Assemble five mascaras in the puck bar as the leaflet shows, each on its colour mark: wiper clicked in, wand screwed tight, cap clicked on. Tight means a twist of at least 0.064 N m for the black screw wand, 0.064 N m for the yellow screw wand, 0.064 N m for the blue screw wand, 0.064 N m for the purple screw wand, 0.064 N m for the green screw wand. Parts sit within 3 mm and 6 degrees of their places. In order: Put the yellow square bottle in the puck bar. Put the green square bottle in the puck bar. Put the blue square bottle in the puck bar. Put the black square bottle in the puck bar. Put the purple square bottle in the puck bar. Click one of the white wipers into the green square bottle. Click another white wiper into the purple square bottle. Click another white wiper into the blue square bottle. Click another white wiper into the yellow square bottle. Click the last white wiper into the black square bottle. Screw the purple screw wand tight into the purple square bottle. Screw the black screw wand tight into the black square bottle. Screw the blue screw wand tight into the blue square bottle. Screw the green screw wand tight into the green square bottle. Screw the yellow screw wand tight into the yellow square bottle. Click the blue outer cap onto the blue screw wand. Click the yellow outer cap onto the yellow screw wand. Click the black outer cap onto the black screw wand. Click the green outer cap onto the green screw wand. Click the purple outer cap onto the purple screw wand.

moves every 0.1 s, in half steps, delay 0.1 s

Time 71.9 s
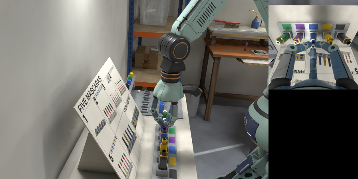C523 R526609436500600500441500419011t500486646i512506646m489506646e583485461

R500508500
R497514500
R497514500
R500512500
R501510502
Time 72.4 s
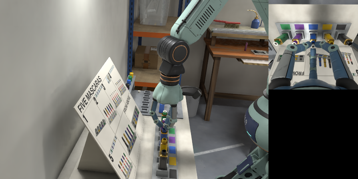C523 R526612436500600500441500419011t500486646i512506646m489506646e581486461

R500508500
R500508500
R500508500
R500506500
hold
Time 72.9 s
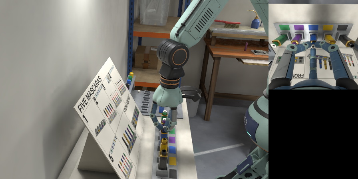C523 R526614436500600500441500419011t500486646i512506646m489506646e580487460

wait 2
Rt500501500i499499500m501500500
Rt500501500i499500500m501500500
Rt500498500i502501500m498501500
Rt500496500i503502500m497501500
hold
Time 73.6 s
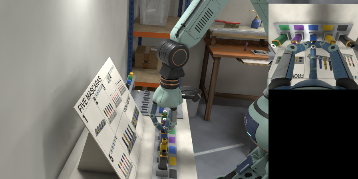C523 R526614436500600500441500419014t500484646i513507646m487507646e580487460

Rt500498500m497502500
hold
Ri501501500
R500496500
R500490500
R500486500
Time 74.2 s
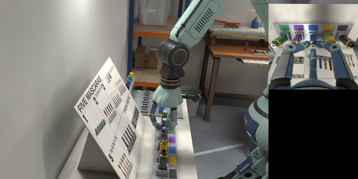C523 R526614436500600500441500419019t500482646i515509646m484509646e581487460

R500484500
R500488500
hold
hold
Rt500505500i496498500m504498500
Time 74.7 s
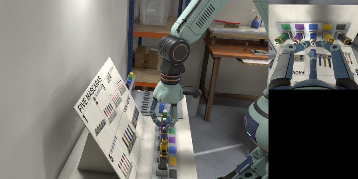C523 R526611436500600500441500419020t500482646i515509646m484509646e582486461

hold
Rt500505500i496498500m504498500
Rt500505500i496497500m504498500
Rt500505500i496497500m504498500
Rt500505500i496497500m504497500
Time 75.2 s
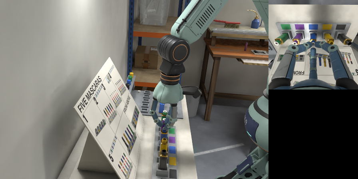C523 R526611436500600500441500419006t500490647i510506647m490506647e582486461

Rt500505500i495497500m505497500
Rt500504500i495498500m505497500
Ri495498500m505497500
R500504500t500506497i493496496m507496496
R500508500t500512493i485491490m514492490
